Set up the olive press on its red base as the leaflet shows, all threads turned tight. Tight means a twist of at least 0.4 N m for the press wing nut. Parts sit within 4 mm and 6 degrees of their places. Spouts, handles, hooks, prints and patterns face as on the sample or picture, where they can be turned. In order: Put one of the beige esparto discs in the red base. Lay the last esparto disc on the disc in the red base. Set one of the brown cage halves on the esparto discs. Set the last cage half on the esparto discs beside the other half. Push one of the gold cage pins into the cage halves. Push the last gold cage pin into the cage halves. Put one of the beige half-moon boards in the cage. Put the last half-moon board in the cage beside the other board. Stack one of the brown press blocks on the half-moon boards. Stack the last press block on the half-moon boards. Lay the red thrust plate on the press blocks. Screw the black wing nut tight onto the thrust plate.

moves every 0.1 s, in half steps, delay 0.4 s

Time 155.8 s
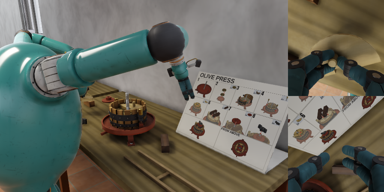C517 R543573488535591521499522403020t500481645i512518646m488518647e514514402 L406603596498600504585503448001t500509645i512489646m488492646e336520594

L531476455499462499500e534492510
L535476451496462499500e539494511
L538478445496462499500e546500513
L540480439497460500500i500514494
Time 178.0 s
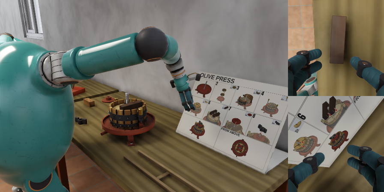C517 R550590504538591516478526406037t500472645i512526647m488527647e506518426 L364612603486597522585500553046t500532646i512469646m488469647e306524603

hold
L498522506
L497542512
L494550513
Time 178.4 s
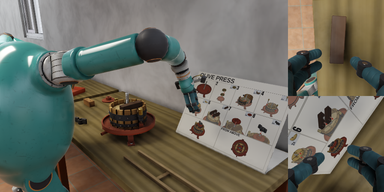C517 R553591502538591515474526407037t500472645i512526647m488527647e506518426 L364612603486597522585500553046t500532646i512469646m488469647e306524603

L494548513500502500500
L495544511e511514507
L496536507
L499520504
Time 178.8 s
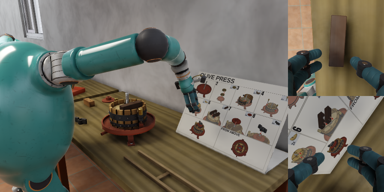C517 R553591502538591515474526407037t500472645i512526647m488527647e506518426 L364617604486597522585500553046t500532646i512469646m488469647e306526604

hold
hold
L500498500
hold
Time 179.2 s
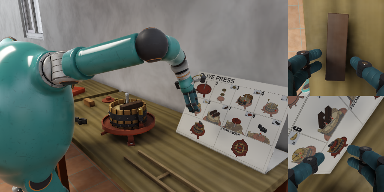C517 R553591502538591515474526407037t500472645i512526647m488527647e506518426 L363626606486597522585500553046t500532646i512469646m488469647e309530606

hold
Lt500494500i500505500m500505500
hold
Lt500494500m500505500
Lt500494500i500505500m500505500
Lt500494500i500504500m500505500
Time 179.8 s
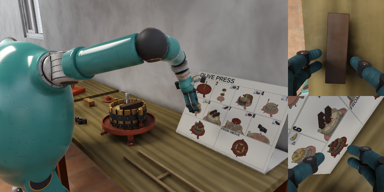C517 R553591502538591515474526407037t500472645i512526647m488527647e506518426 L363627607486597522585500553046t500532646i512469646m488469647e308530606

Lt500494500i500504500m500505500
Lt500499499i500501500m500500499
Lt500487495i500509498m500510497
Lt500475489i500519494m500520493
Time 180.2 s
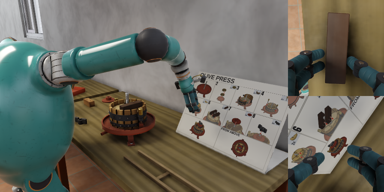C517 R553591502538591515474526407037t500472645i512526647m488527647e506518426 L363627607486597522585500553034t500525646i512474646m488474647e308530606

Lt500466482i500526489m500527489
L502486499t500468483
L505464497500502500500m500527489
L522446489500508500500i500526490
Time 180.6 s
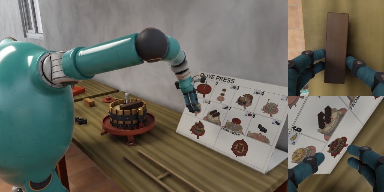C517 R553591502538591515474526407037t500472645i512526647m488527647e506518426 L363627607486597522585500553030t500523646i512476647m488476647e308530606

L547440473496518499500t500469484
L570442463494528498500
L580446457496534501500
L583450454496534501500e575484522
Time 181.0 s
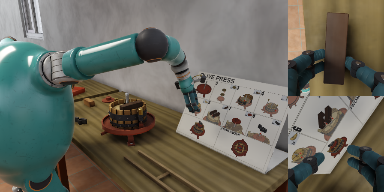C517 R553591502538591515474526407037t500472645i512526647m488527647e506518426 L363623607487597522585500552027t500521645i512477646m488477646e308529605

L586452451496534499500e580480519
L584454450496534499500e581482514
L583454448496534499500e582484510
L583456448496534499500e586484505
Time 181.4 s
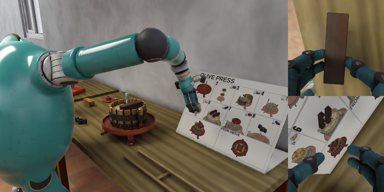C517 R553591502538591515474526407037t500472645i512526647m488527647e506518426 L376611600491597521594501535027t500521645i512477646m488477646e315525608

L583460446498532499500e589484501
L582460441499532498500e591482494
L581462439499534498500e590482489
L581466439499534498500e590484483
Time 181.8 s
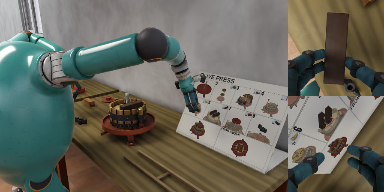C517 R553591502538591515474526407037t500472645i512526647m488527647e506518426 L394601589497598520599501510027t500521645i512477646m488477646e333521611

L583468440501534498500
L583472438501532498500
L584480436501534498500
L584484436501534496500
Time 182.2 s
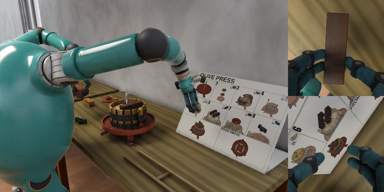C517 R553591502538591515474526407037t500472645i512526647m488527647e506518426 L412592576502598519599501485027t500521645i512477646m488477646e353518610

L585486438501534496500
L585490438503534497500e577496453
L585496438503536497500e574498448
L585498438503534497500
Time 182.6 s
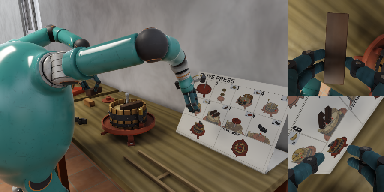C517 R553591502538591515474526407037t500472645i512526647m488527647e506518426 L430587563508598518592500461027t500521645i512477646m488477646e373516604

L584502442505534497500
L574502450505530497500
L557502459503522497500
L536502475501514496500
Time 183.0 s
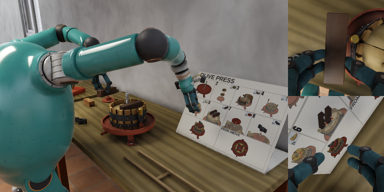C517 R553591502538591515474526407037t500472645i512526647m488527647e506518426 L449585549514597517579499438027t500521645i512477646m488477646e390515593

L515500490
hold
hold
hold
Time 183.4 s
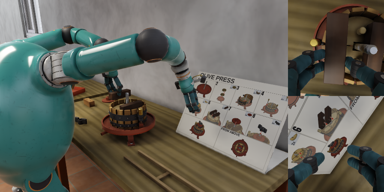C517 R553591502538591515474526407037t500472645i512526647m488527647e506518426 L465585538519597516564501423027t500521645i512477646m488477646e403517582

L503512495504500501500
L507526489506500502500
L507536489t500470485i500527489
L503540495502500501500
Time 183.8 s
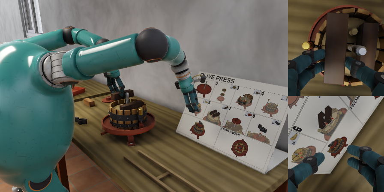C517 R553591502538591515474526407037t500472645i512526647m488527647e506518426 L467585536520597516562500421027t500521645i512477646m488477646e404518581

L502536499
L501528498
L501514498
L500504500
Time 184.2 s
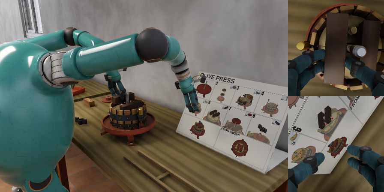C517 R553591502538591515474526407037t500472645i512526647m488527647e506518426 L468590535520596518562503421027t500521645i512477646m488477646e406520578

hold
hold
Lt500484494i500514496m500514496
Lt500501500i500501500m500501500
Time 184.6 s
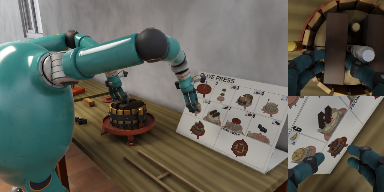C517 R553591502538591515474526407037t500472645i512526647m488527647e506518426 L468596534520596519561503421027t500521645i512477646m488477646e407523578

Lt500501500i500499500m500499500
Lt500502500i500497500m500497500
Lt500501500
Lm500498500
hold
Lt500502500m500501500
L497488497t500503500m500501500
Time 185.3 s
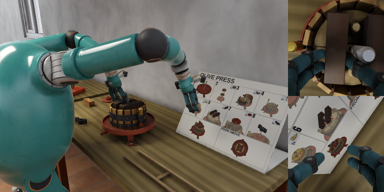C517 R553591502538591515474526407037t500472645i512526647m488527647e506518426 L468596534520596519561503421032t500524645i512474647m488474647e407523578

L494466492
L482446497m500499500
L467440508
R500500500 L454444531500498500500
L443458557500496500500
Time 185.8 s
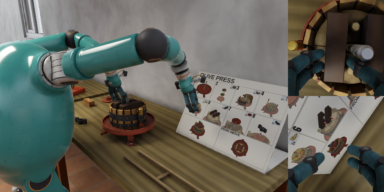C517 R553591502538591515474526407037t500472645i512526647m488527647e506518426 L467594534520596519561503421035t500526645i512474647m488474647e407523578

L449472581500494500500
L464482596500494500500
L487494602500494500500t500501500
L507506603501492498500
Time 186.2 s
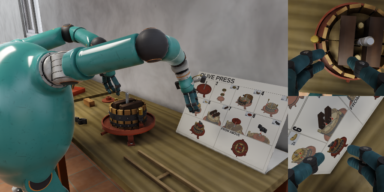C517 R554591502538591515474526407037t500472645i512526647m488527647e506518426 L458581540520596519563503422037t500527645i512474647m488473647e398514586

L513518605501492498500e461514531
L505526605502494499500
L495530604502494499500
L485534602500494500500
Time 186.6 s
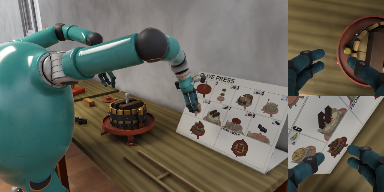C517 R553591502538591515474526407037t500472645i512526647m488527647e506518426 L454579559520596520566502425037t500528645i512474647m488473647e387514595

L479536600500494500500
L475536599501494498500
L471536598
L469538597501496498500
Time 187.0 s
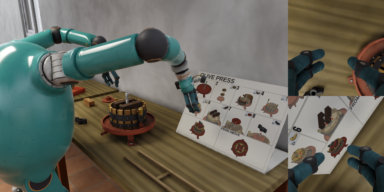C517 R553591502538591515474526407037t500472645i512526647m488527647e506518426 L454585581520596521569502428038t500528645i512474647m488473647e378518602

L468538595501496498500
L468536595502496499500
L466536596502496501500
L464538594500496500500
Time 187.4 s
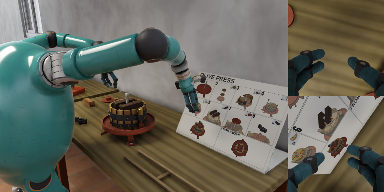C517 R553591502538591515474526407037t500472645i512526647m488527647e506518426 L449593603520596522572501430038t500528645i512474647m488473647e367524608

L464538594501494498500
L464538594e476518504
L462538593501496498500
L463536591
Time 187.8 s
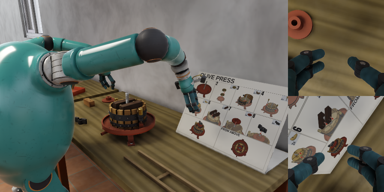C517 R553591502538591515474526407037t500472645i512526647m488527647e506518426 L442601624519595523574501433038t500528645i512474647m488473647e358529611

L466534580500496500500
L475524562
L486516538
L494508515
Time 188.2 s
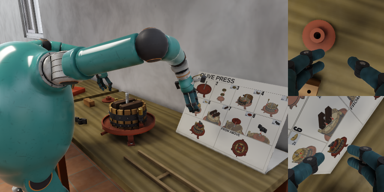C517 R553591502538591515474526407037t500472645i512526647m488527647e506518426 L434609644520595523576500435038t500528645i512474647m488473647e353534612

hold
L500498500
hold
L505510503t500506500i500493500m500494500
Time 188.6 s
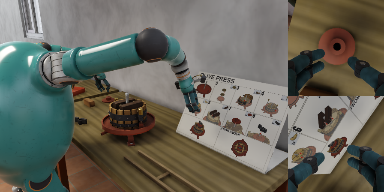C517 R553591502538591515474526407037t500472645i512526647m488527647e506518426 L430614655519595523577500436038t500528645i512474647m488473647e352539612

L512530508
L516546509
L515550512i500498500
L513546512
L510538509
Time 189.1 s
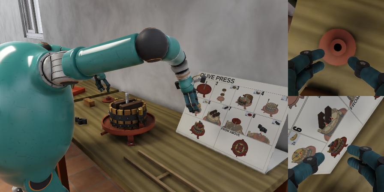C517 R553591502538591515474526407037t500472645i512526647m488527647e506518426 L430615656520595524577500436040t500529645i512472647m488472647e353539612

L507528506
hold
hold
hold
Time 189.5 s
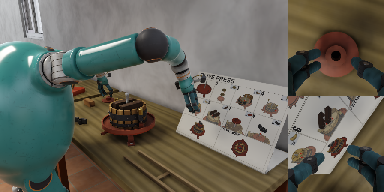C517 R553591502538591515474526407037t500472645i512526647m488527647e506518426 L433625658519595523577500436049t500534645i512467647m488467647e359546611

Lt500496500i500505500m500505500
hold
Lt500495500i500505500m500505500
Lt500496500i500505500m500505500
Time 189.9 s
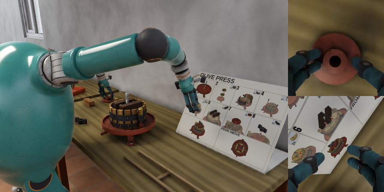C517 R553591502538591515474526407037t500472645i512526647m488527647e506518426 L434628659520595523577500436049t500534645i512467647m488467647e361549610

Lt500496500i500505500m500505500
Lt500496500i500505500m500505500
Lt500496500i500505500m500505500
L500500500t500499500i500499500m500501500
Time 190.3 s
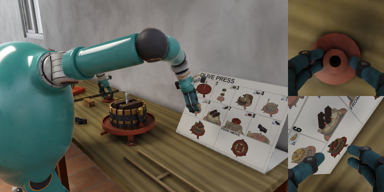C517 R553591502538591515474526407037t500472645i512526647m488527647e506518426 L434628659519595523577500436040t500529645i512472647m488472647e361549610

Lt500489496i500509497m500509497
Lt500476490i500519493m500518493
Lt500468484i500527489m500526489
Lt500469485i500525490m500525490
L501486498i500525490
L502460494
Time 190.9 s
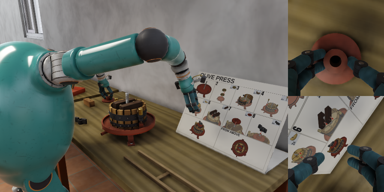C517 R553591502538591515474526407037t500472645i512526647m488527647e506518426 L434628659519595523577500436031t500525645i512476646m488477646e361549610

L510434480
L518418457502502499500
L522420433500504500500
L527424422500506500500
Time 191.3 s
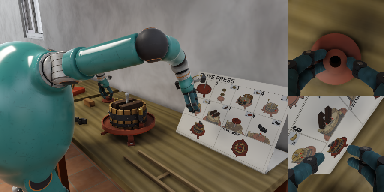C517 R554591502538591515474526407037t500472645i512526647m488527647e506518426 L434628659519595523577500436029t500523644i512478646m488478646e361549610

L528432419498506499500
L531434415498506499500
L532436411498506501500
L533440409499508502500e521460491
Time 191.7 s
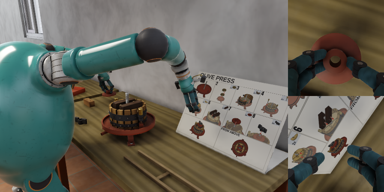C517 R553591502538591515474526407037t500472645i512526647m488527647e506518426 L438611648520595524576500435029t500523644i512477646m488478646e357536612

L533444409500508500500e523462490
L533446407500508500500e528466489
L534452404498508499500e535470487
L534456404498510501500e540472484
